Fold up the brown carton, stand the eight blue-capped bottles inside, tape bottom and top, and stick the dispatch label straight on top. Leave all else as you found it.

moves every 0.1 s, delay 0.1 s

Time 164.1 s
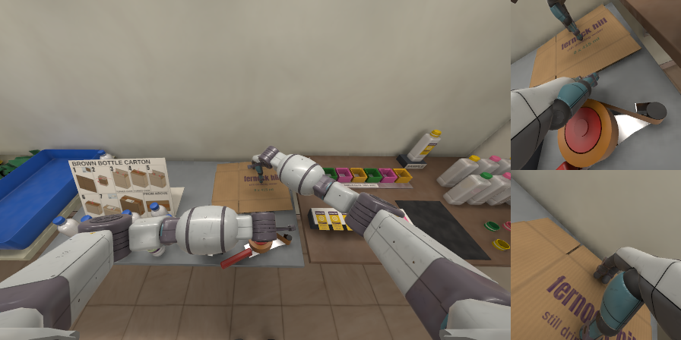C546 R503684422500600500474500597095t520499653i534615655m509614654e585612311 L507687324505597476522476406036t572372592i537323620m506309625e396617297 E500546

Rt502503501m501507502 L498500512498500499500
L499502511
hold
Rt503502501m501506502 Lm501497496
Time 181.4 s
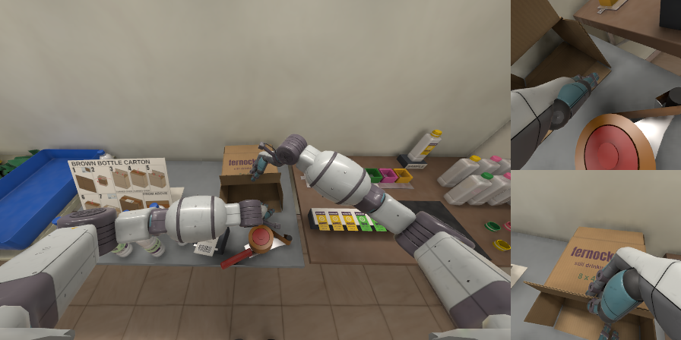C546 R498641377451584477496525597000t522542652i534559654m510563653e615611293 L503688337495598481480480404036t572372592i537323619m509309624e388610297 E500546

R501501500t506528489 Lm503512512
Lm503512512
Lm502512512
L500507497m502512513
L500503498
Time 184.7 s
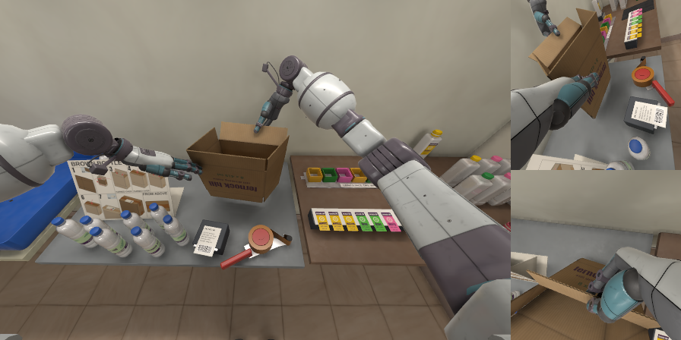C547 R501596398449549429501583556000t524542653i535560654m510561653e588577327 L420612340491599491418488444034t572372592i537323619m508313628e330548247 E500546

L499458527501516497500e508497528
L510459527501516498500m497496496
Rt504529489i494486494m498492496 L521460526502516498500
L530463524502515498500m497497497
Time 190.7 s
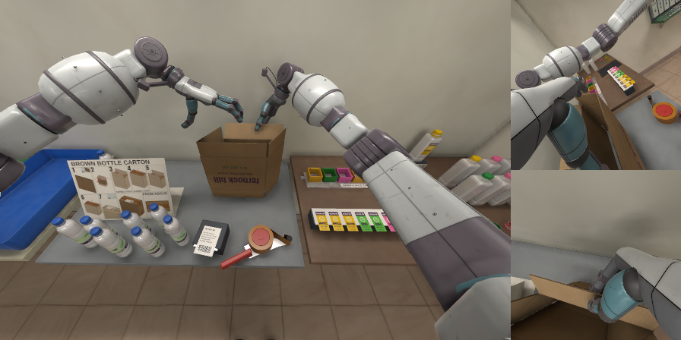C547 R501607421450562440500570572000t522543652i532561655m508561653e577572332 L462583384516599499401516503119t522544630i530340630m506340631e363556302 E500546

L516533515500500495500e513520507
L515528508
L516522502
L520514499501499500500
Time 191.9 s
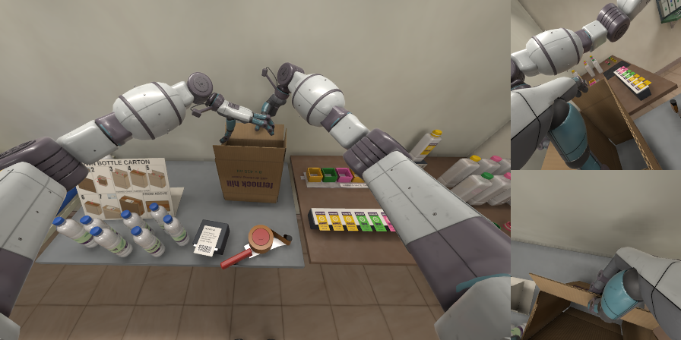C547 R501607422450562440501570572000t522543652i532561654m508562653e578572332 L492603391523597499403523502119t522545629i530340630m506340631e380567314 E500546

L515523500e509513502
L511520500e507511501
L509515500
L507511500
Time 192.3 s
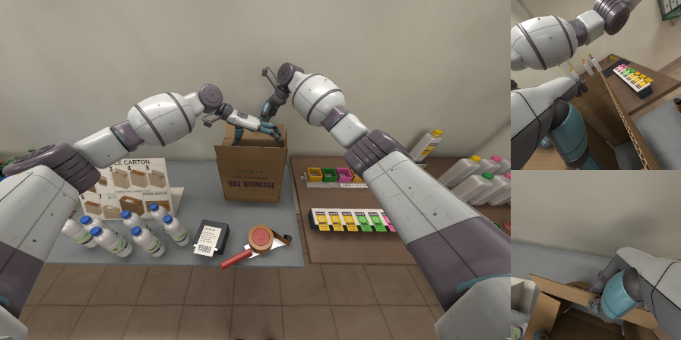C547 R501607421450562440501570572000t522543652i532561654m508562653e578572332 L498611391523597499403523502119t521545629i530340630m506340631e384571316 E500546

L505507499t499498502
Rt500526489m500494498 L502504500
Lt500497502
hold
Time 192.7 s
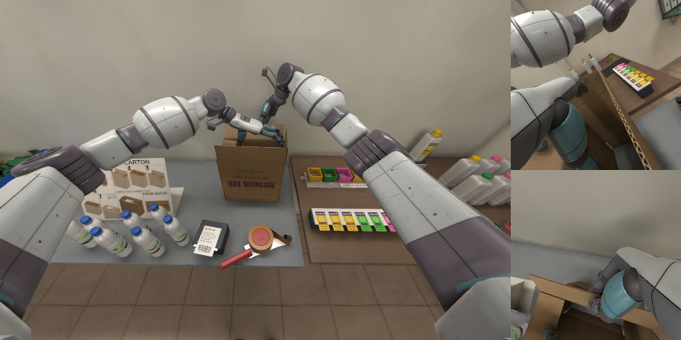C547 R501607421450562440500570572000t522543652i532561654m509562653e578572332 L500614391523597499403523502119t520545629i530340630m506340631e385573316 E500546

hold
L499505499
L497509499
L494516500
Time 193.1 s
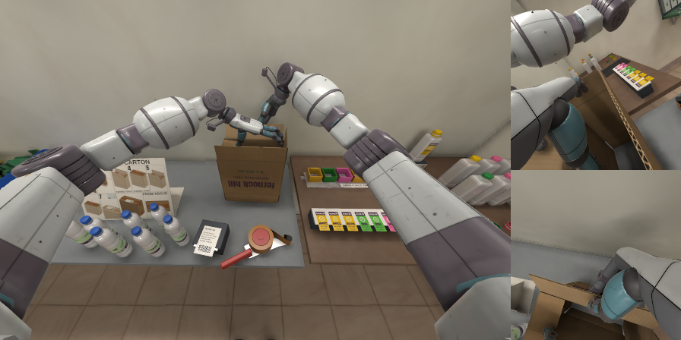C547 R501607421450562440500570572000t522543652i532561654m509562653e578572332 L500615391523597499403523502119t521544630i530340630m506340631e385573316 E500546

L491520501t501498501
L488524500t501499501
L487523500
L489518500t501500500e495507494
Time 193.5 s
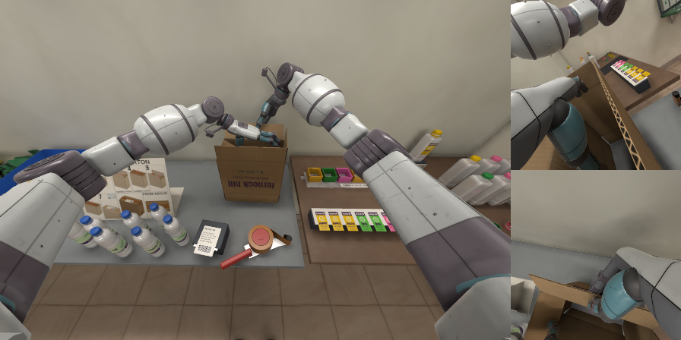C547 R501607421450562440500570572000t522543652i532561654m509562653e578572332 L497622391523597499403523503119t520543631i530340630m506340631e384577314 E500546

L492510501
L498497501t501501499
L504486500
L508471499t501502499
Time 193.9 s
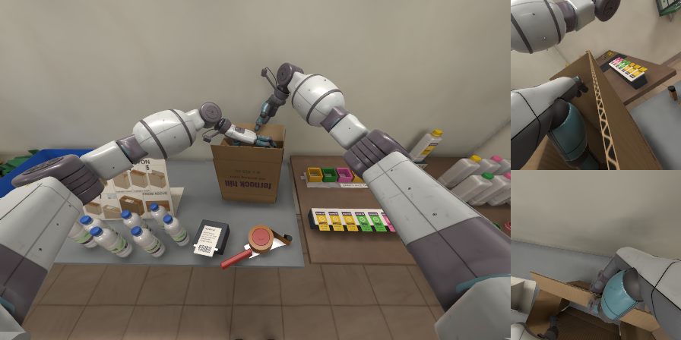C547 R501607421450562440501570572000t522543652i532561654m509561653e578573332 L495626391523597499403523503119t521542631i530340630m506340631e383578313 E500546

L509462498502500499500e499482505
L508459497505500500500t500501499e496479504
L508461496507500502500e495479504
L513468496509500504500e498479506
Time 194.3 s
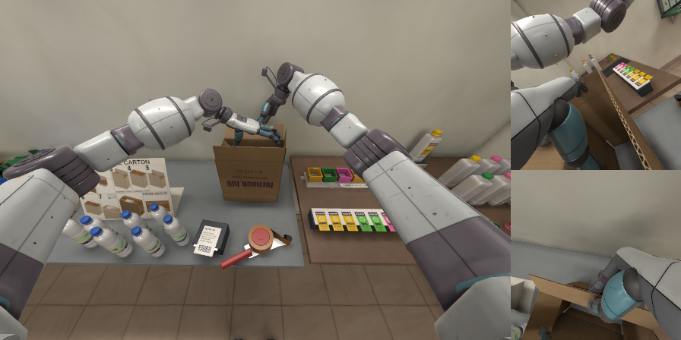C547 R501607422450562440500570572000t522543652i532561654m509561653e577572332 L498612391524597503403523504119t522544630i530340630m506340631e382572315 E500546

L520474496511499507500
L527480496510498512500
L530487496509497515500
L525495496507497515500
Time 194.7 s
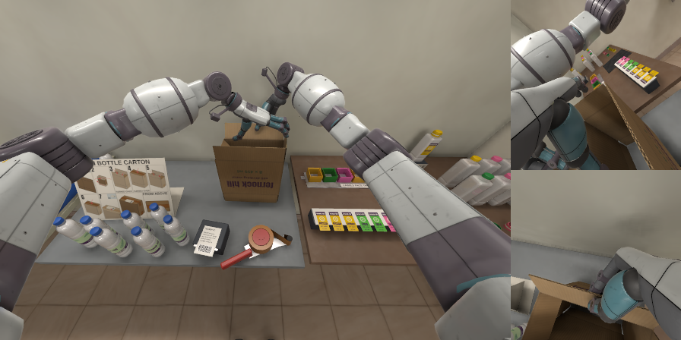C547 R501607421450562440500570572000t522543652i532561654m509561653e578572332 L506600390512598517401512505119t521544630i530340630m506340631e385561319 E500546

L515500497505497515500
L500504498503497514500
L489505498501497512500
Rt501526490m499493497 L481505498500498509500e497487499
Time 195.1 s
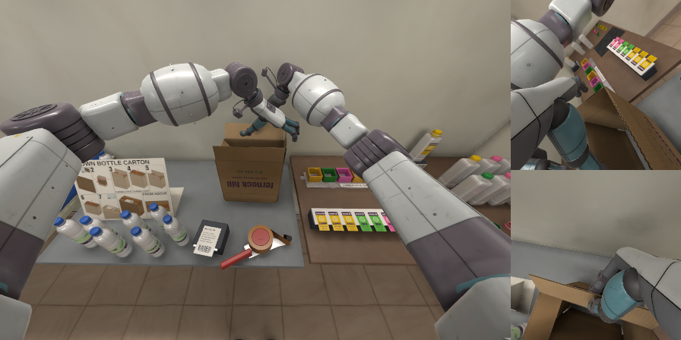C547 R501607421450562440500570572000t522543652i532561654m509561653e577572332 L511599389489596524401489500119t521544630i530340630m506340631e393551325 E500546

L477503499500499507500
L476505499500499505500
L477510500500499504500
L478515501500499502500
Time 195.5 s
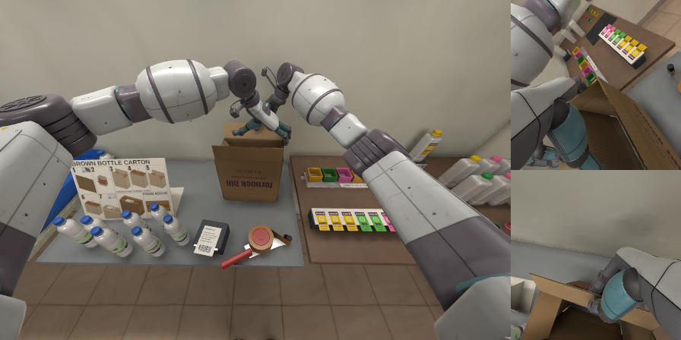C547 R501607422450562440500570572000t522543652i532561654m509561653e577572332 L502601388478595524402478498119t521544630i530339630m506338630e390547324 E500546

L481520502499500499500m500503503
L485525502499501496500i501503502
L490526503499502493500e486518490
L495526503499503491500i501503503m500502502
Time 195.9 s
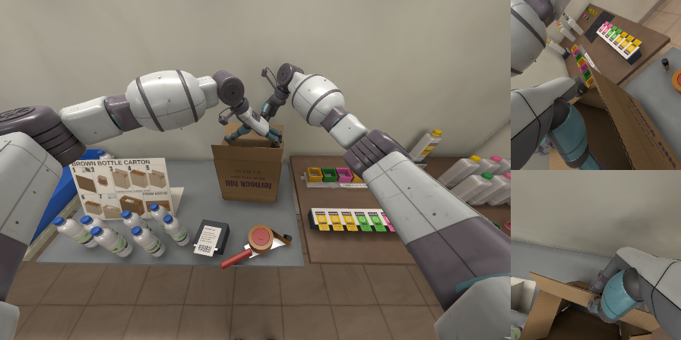C547 R501608421449562440501570572000t522543652i532561654m509561653e578573332 L495608389482595524402482498119t521544630i529339629m505339631e384552320 E500546

L500525503500503490500i502502503m500502501
L504523502500503492500i502502502
L505519501500502494500m500501500
L504514501500501497500m500499499
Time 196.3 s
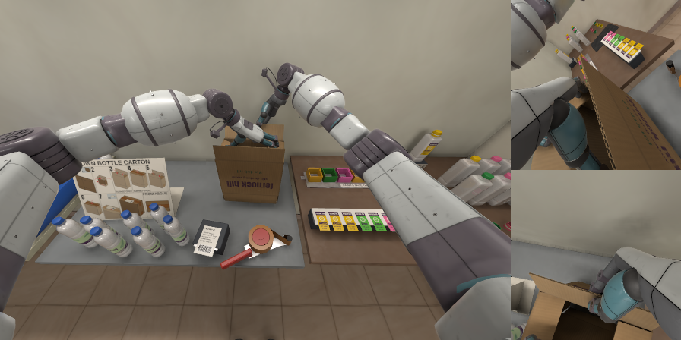C546 R501607421450562440501570572000t522543652i532561654m509561653e578573332 L495617390498597524400497502119t521544630i529340631m505341633e379562315 E500546

L503511500i503501501m500498499
L502508500
Li503500500
hold
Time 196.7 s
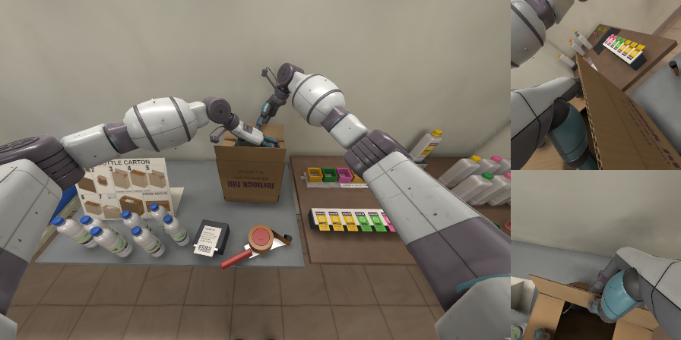C547 R501607421450562440500570572000t522543652i532561654m509561653e578573332 L495620390502597524400501502119t521545630i529341631m505340632e379565314 E500546

Li503500500
Rt500524491i497486494m498494497
R500499499503500500500t500521492i498488494m498495497 Lt501500500
R500498498506500500500t500519493i498489495m499496498 Li504499500
R500496495510500500500t500517494i498490496m500498499e523507492 Li504499501
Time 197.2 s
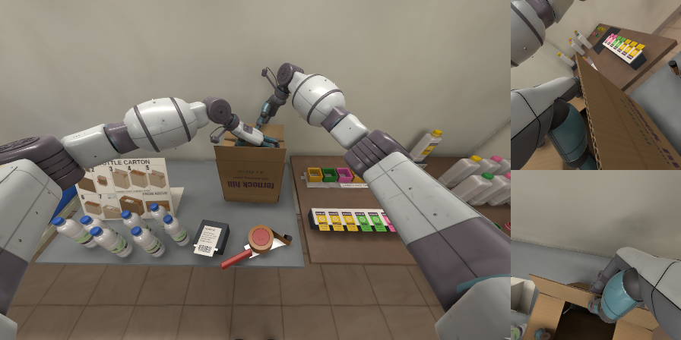C547 R501607421450563441501568573000t521543652i532561654m508561653e579573331 L495620390502597524400501502119t521545630i529341630m505340632e379565314 E500546

R500495493514500500500t499516495i498491496
R500495491517500500500t499515495
R500496490517500500500t499514496i498491497
R500496489517500500500i497492497m500498499 Li501501500
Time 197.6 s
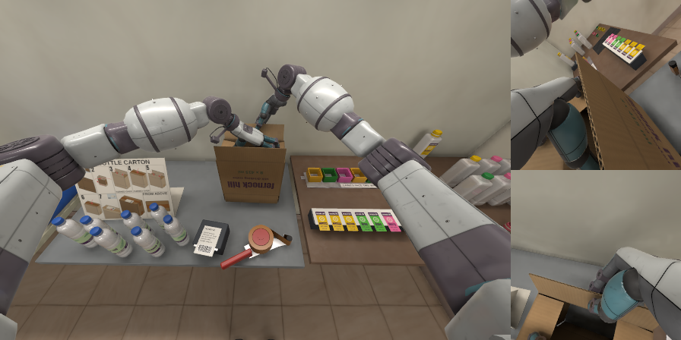C547 R501606419451574455501553585000t522543652i534561654m508562653e590577327 L495620390502597524400501502119t522545629i531340631m505340632e379565314 E500546

R499498489517500500500t498513496 Lt499499501
R499499489518500500500
R500500489518499500500i498491496 Li500502501
R500501489517499500500t498512496i498490496 L501502501i499502502
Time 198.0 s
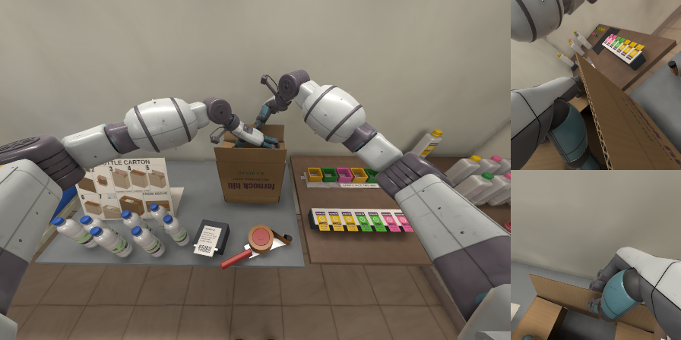C547 R501604416451584476502528596000t522543653i534562655m508562653e602583320 L496620390502597524400501503119t522545630i532339630m505340632e379565314 E500546

R500503488517500500500i497490496e522512481 Lt498499501
R500504489518500500500 Li498503502
R500506489517499500500 Lt498499501i498503502
R500508488515499500500 Li498503502
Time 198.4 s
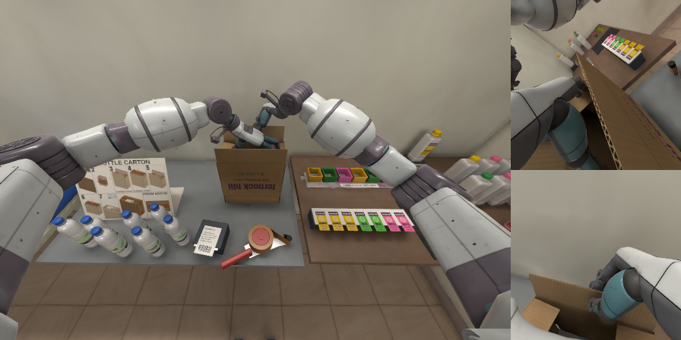C546 R501604412452588500502501600000t522544652i534563655m508562653e611588312 L496620390501597524400501503119t521545630i531339630m505340632e379565315 E500546

R500510488513500500500
R500512489509500500500
R499513492505500499500t497510497i497489496 Lt500499500i499503502
R499512498502500499500t500512496i497490496m500494497
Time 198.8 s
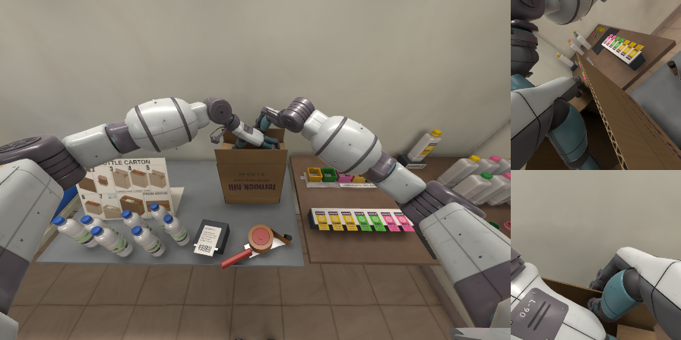C546 R500604408451586517502481598000t523544652i534563655m508563654e616595306 L496621390501597524400501503119t520545630i530339630m505340632e379565315 E500546

R500512501 Li500504502
Lt501499500
hold
hold
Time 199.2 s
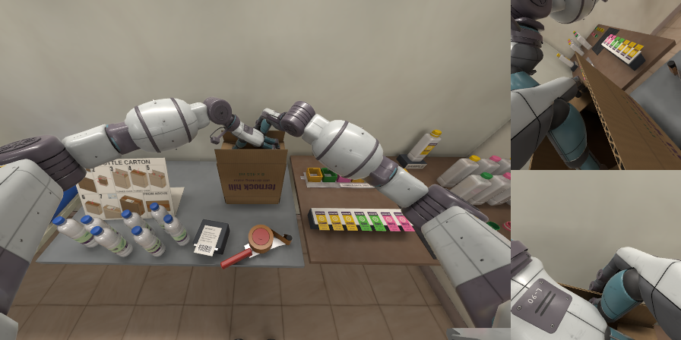C546 R500604407451585519501479598000t523544652i533562655m509563653e617596304 L496621390502597525400501503119t520544630i529340630m505340632e379565315 E500546

L498499500499499501500t502500500
L495495496499498501500i501504503
L487487493499496501500t502501499
L478481490500496502500i501501501
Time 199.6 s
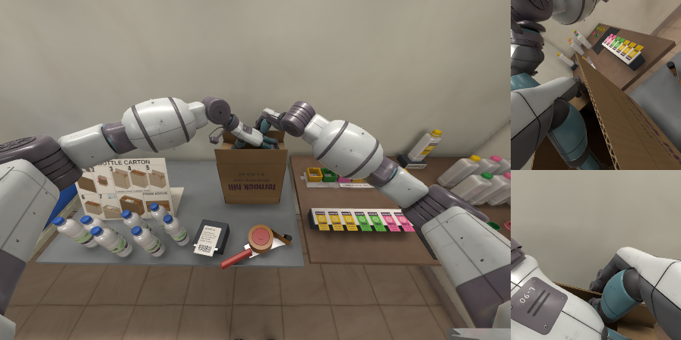C546 R500604407451585519501479598000t523544652i533562655m509563653e617596304 L494619388500597524400500501119t522543631i529343632m505340632e378564314 E500546

L468477490500497503500t500501499i501498499e475481485
L461477492499498503500i500497498e473481482
L458473493499499503500e474481481
L460470492499499504500
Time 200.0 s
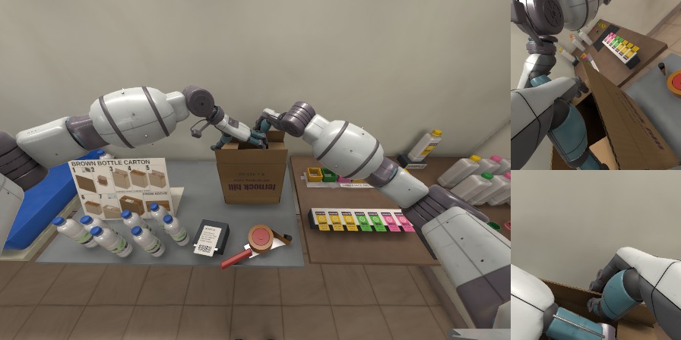C546 R500604407451585519501479598000t523544652i533562655m509563653e617596304 L480609383496597524400496497119t521544630i530341631m505340632e368558308 E500546

L465467489498499505500
L471469483497499505500
L479477473497499504500
L485488465498499503500e482488480
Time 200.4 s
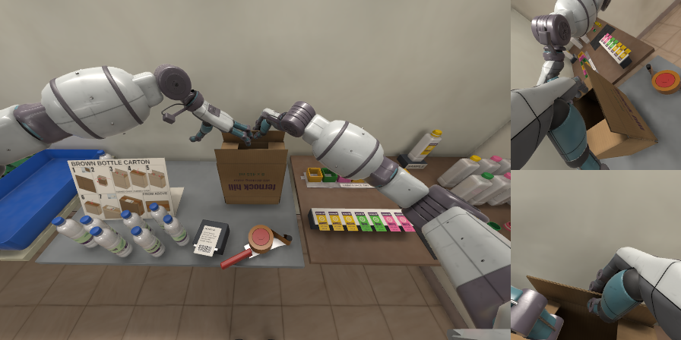C546 R500604407451585519501478598000t523544652i533562655m509563653e617596304 L465595376489597522401490495119t521544630i530341631m505340632e358550299 E500546

L489501464498499503500
L491511469
L493520484498500501500
L493521500
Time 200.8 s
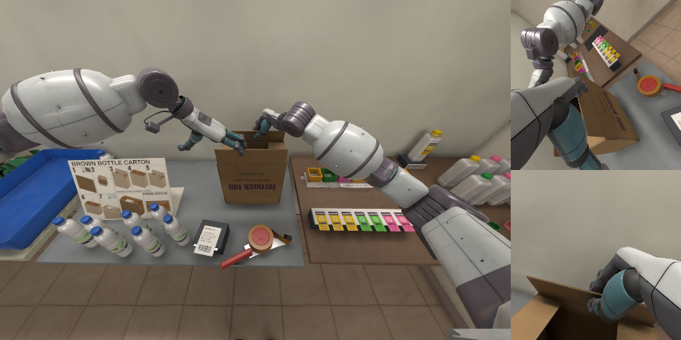C546 R500604407451585519501478598000t523544652i533562655m509563653e617596304 L461596362486597521401487494119t521544630i530341631m505340632e351548291 E500546

L495517514
L497510522
L499506525
L499505525e509499512
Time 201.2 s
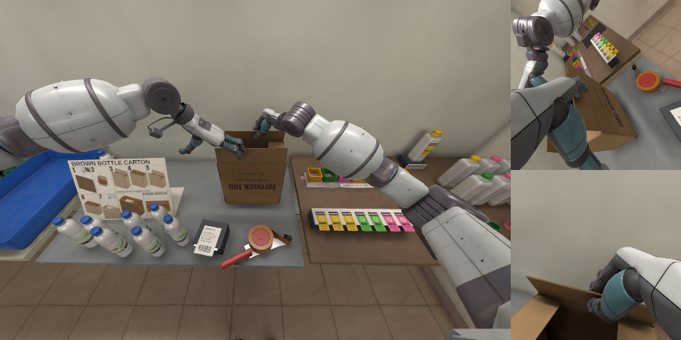C546 R500604407451585519501478598000t523544652i533562655m509563653e617596304 L459602367486597520401487495119t521544630i530341631m507339631e351550291 E500546

Re500499500 L499508525
Rt501513496i498493497 L499511525499499501500m496501501
L499515523496498501500m495502501
L500519520494497502500
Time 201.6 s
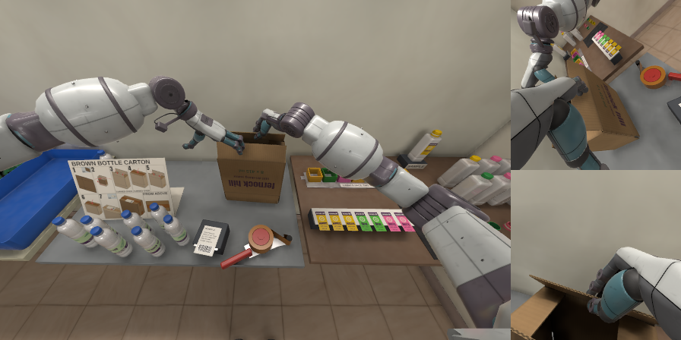C546 R501605407452585520502478598000t522543652i533563655m510565653e617595304 L459605376488597519401488498119t521544630i530341631m512339630e355551295 E500546

L499522517492497503500m494502502
L499524513491497503500m493503503
L499525508493497503500m492503504
L499523504495497504500m492504504
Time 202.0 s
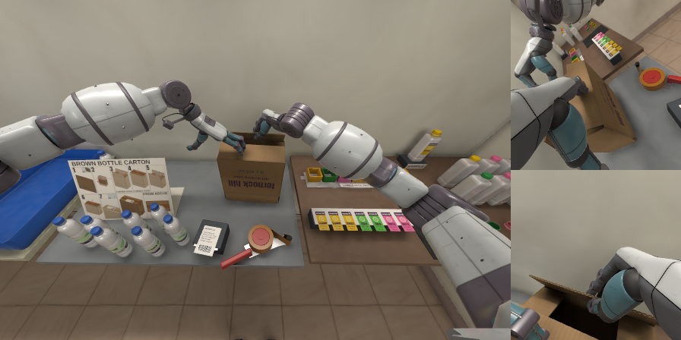C546 R501605407452585520502478597000t522543652i533562655m510565653e617595304 L459612381489599508401489499119t521544630i530341631m508337629e360555301 E500546

L499517502m493505505
L499513501
L499512501m495506505
R499507501 Lm497507505
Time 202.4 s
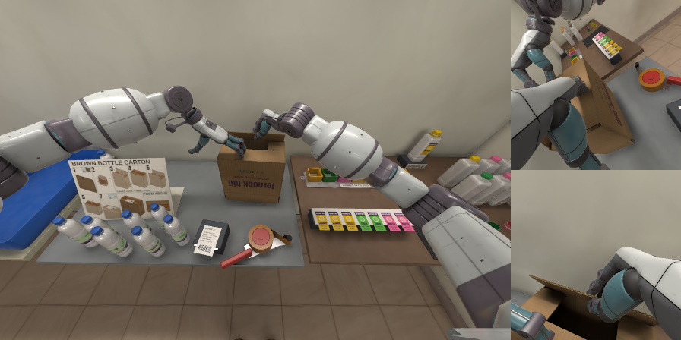C546 R501605407452585520502478597000t522543652i533562655m510565653e617595304 L459616382491599506400491498119t521544630i530340630m504337630e361558302 E500546

hold
Lm499508505
Rt501510497i499494498m499494498 L499510502m500508506
R500506500499498500500t500503499i500498499m500498499
R500505498501496499500t500499500i500501500m500501500 Lm501508506
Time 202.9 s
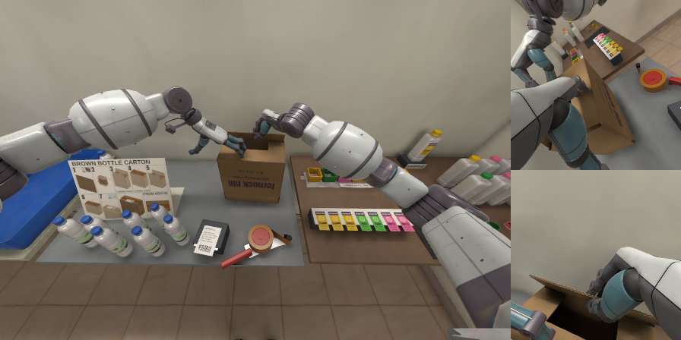C546 R501605407452585520502478598000t523543652i533562655m509564653e617595304 L459616382492599506400492498119t521544630i530340630m503338630e361558301 E500546

R501503495503493499500
R503500492504490499500t500499500i499500500m500501500 Lm501509507
R503499491505489500500t500499500i499499499
R503498491504491500500t500497500i499499498m500501499
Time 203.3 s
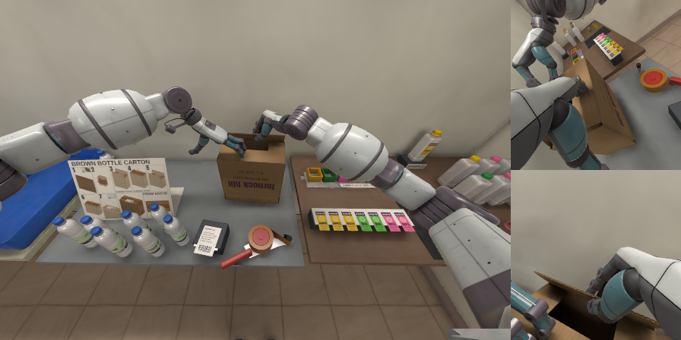C546 R501605404451585520492473596006t523542653i534567656m510568654e621594302 L459616381492600506400492498119t521544630i530340630m506338630e361558301 E500546

R502500492502494500500t499493500i499505498m500508499 Lm498510507
R501501494500497500500t499490500i500512498m500514499
R501504496498498500500t499489501i500516498m500518500 Lm497510507
R501504496497499500500t500488501i499517497m499514501
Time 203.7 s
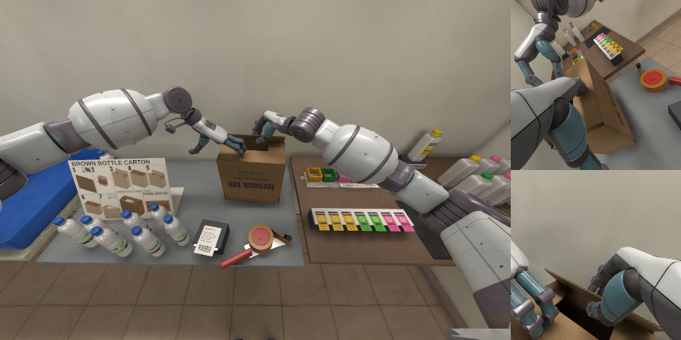C546 R502604400450584519483468593021t522535653i534577655m510576653e625593299 L459616382492599506400492498119t521544630i530340630m507339631e361558301 E500546

R501505495496500500500t500492500i498513497m499506501
R500505494495500500500t500497500
R500507493495500500500i499501499
R500509493494500500500t500502500i501495502m500496499 Lm498510507
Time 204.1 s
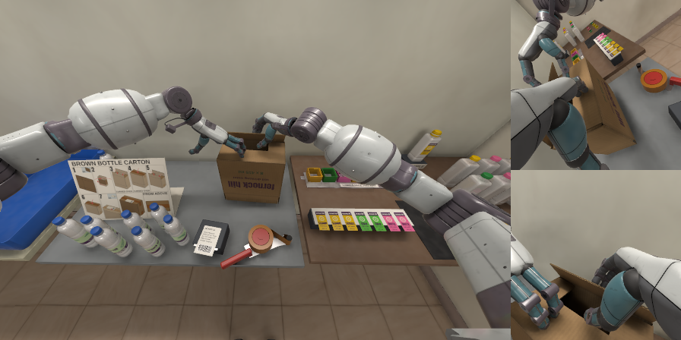C546 R502604398449585515483473595049t521524653i532595652m509592655e626592298 L459616382492599506400492497119t521544630i530340630m506339631e361558301 E500546

R500511493492500499500i502493503m500494499 Lm498511507
R501513495491500499500t500503500m499492499
R500517497489500499500m499490499
R500520500488500500500m499489498
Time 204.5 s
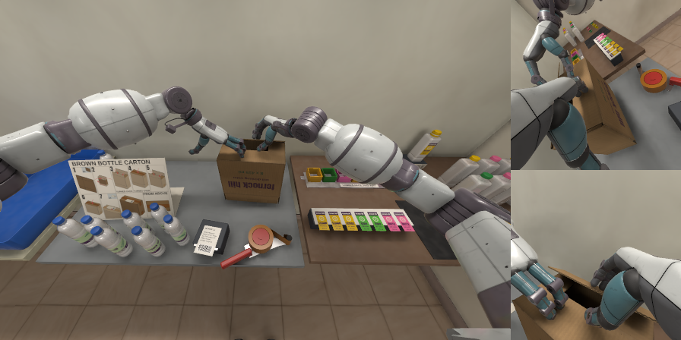C546 R502607394449586508483481597045t522526653i534590654m510595655e627592299 L459616382492599506400492498119t521544630i530340630m506339631e361558301 E500546

R501519502489500500500m499488498
R501516502491500499500e498496505
Rm498490498
Rt499499500
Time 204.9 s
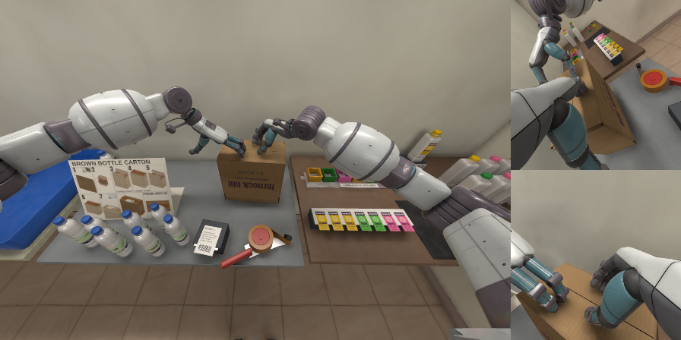C546 R502611393449586498482492598040t522529653i534589654m510588654e626590301 L459616382492599506400492498119t521544630i530340630m506339631e361558301 E500546

Rm498493499 Lm498512506
hold
Rm498493500
L498508502
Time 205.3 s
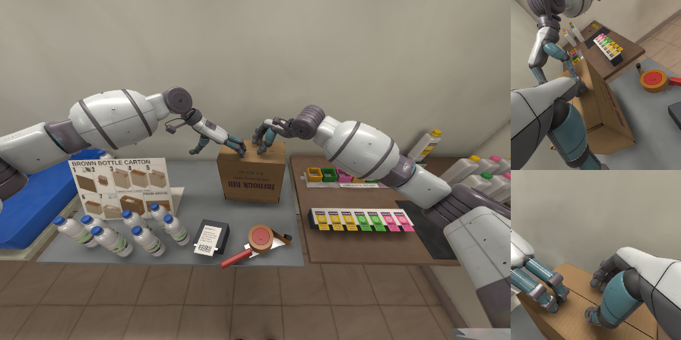C546 R502611393449586497482493598040t522528653i534589654m510588654e626590301 L459616382492599506400492498119t521544630i530340630m506339631e361558301 E500546

Rm498494500 L497505502m498511507
L497496503
L498485503e504485507
Rm498496500 L499474502e503481506
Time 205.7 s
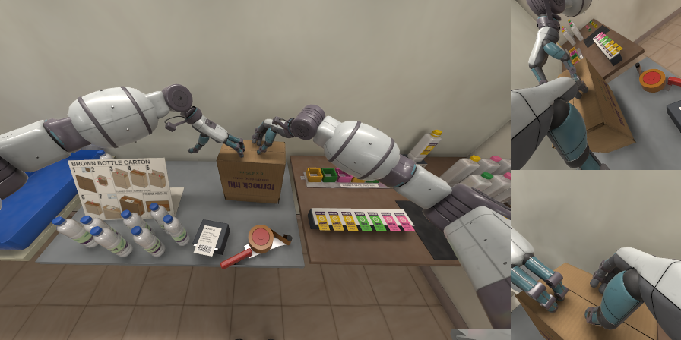C546 R502610393449586497482492598039t522528653i534589654m509586654e626590300 L459614381489599506401490497119t521544630i530340630m504346635e361557301 E500546

L500467501m501496498e502481505
Rm499498501 L501473500m502491495
Rt499501500m500499501 L501484500m502491495
Rt498501500m500500501 L500493501
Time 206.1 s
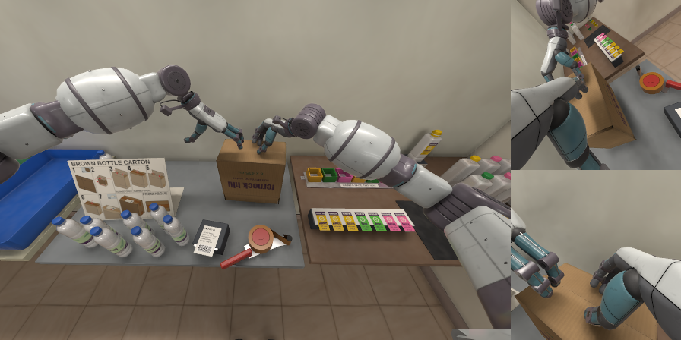C546 R502610393450586497482493598039t523527653i534589654m508585654e626590301 L458602381486599505401486497119t521544630i530341630m505343634e361550303 E500546

Rm500500501 Lm500498498
Rm500501501
Rt497501500m500502501
hold
Rt496500500m500502501
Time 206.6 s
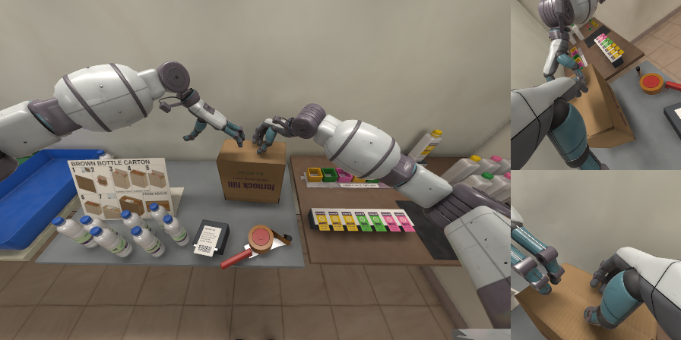C546 R503610393450586497482494598039t523528653i534589654m509586654e626589301 L458600381486599505401486497119t521544630i530341630m506340631e362550303 E500546

Rm500502502 L500503502
Rm500503502 L499504502
Rt495499500
L500502502
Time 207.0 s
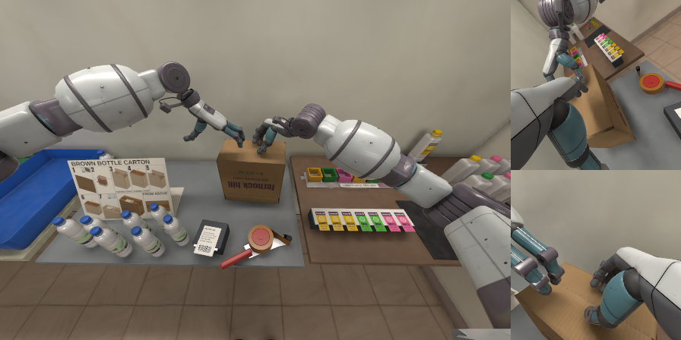C546 R503610393450586497483494598039t523529653i534589654m509586654e626589301 L458601381486599505401486497119t521544630i530341630m506340631e362550303 E500546

Rm500504502
Rt494498500
R499512501
R499513501m500505503
R499514501t494498500
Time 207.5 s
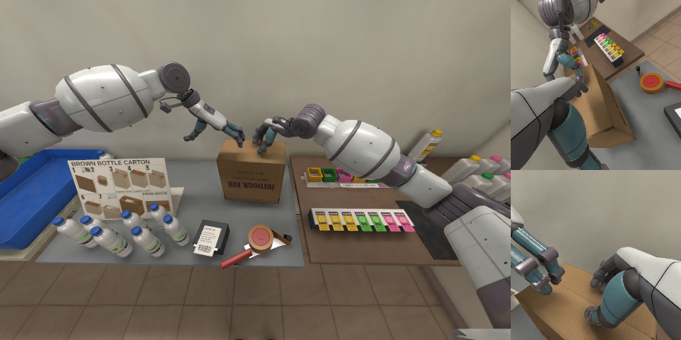C546 R503610393450586497483494598039t522529653i534589654m509587654e626590301 L458601381486599505401486497119t521544630i530341630m506340631e362550303 E500546

hold
Rt494497500m500506503
hold
hold
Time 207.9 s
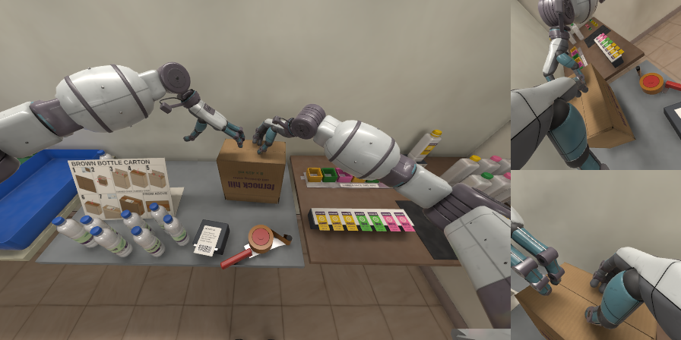C546 R503610393450586497483493598039t521529653i534589654m509587654e626590301 L458601382486599505401486497119t521544630i530341630m506340631e362550303 E500546

Rm500506503 Li500500501
Rm500507503 Lt500496504i501505507m500503503
Lt500487513i503512514m501510511
Rt495496499 Lt498477518i503525519m503517516
Lt497475515i503524515m503519516
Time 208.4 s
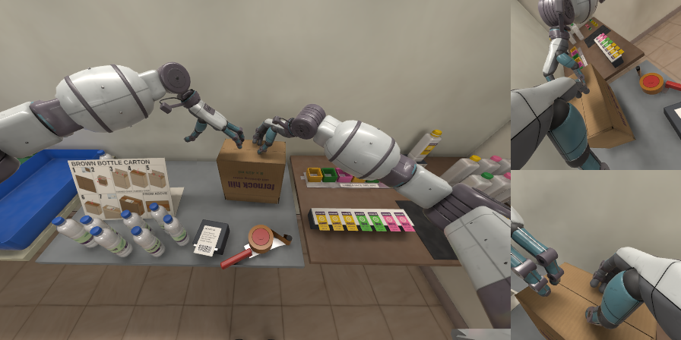C546 R503610393450586497483493598039t521529653i534589654m509587654e626590301 L458601382486599505401486497119t521539636i531345638m506343636e362550303 E500546

Rt496496500m500507504 Lt501483509i501514508m502520513
Lt504492504i500507503
Rt497497501 Lt502497502i500504502
Rm500508504
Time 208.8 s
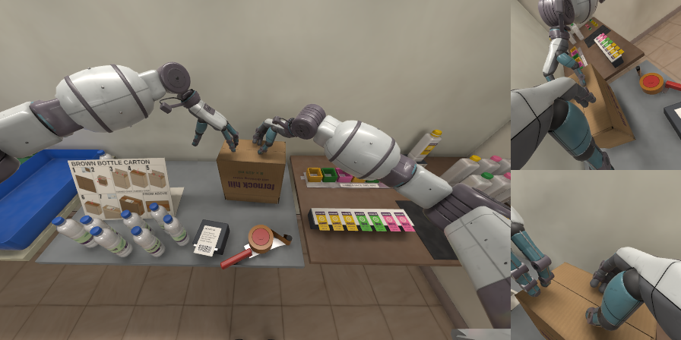C546 R503610393450586497483493598040t520528653i534589654m509587654e626590301 L458601381486599505401486497119t521515652i534368653m509367654e362550303 E500546

L500502501t499496501i500507502m500504500
Rt498496500 L500503498499497499500t499493501i500510501m500507499
L502504493500493499500t500490501i500511500m500509499
L504506488500489498500t500490501i500510500m500510500
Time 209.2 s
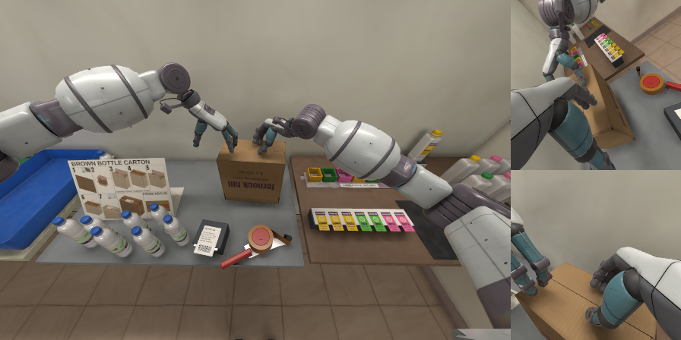C546 R503610393450586497483493598040t520528653i534589654m509588654e626590301 L459601381486599504401486495114t521510653i533377655m509373654e361550303 E500546

Rt498496501m499509504 L505508483500486497500t500490500i500510500m500510501
L506510480500483497500t500490500i500510500m500511501
Rt499496501 L506511478500481497500t500489500i500510500m500511500e484499481
L507513477500481497500t500489500i500510500m500511500
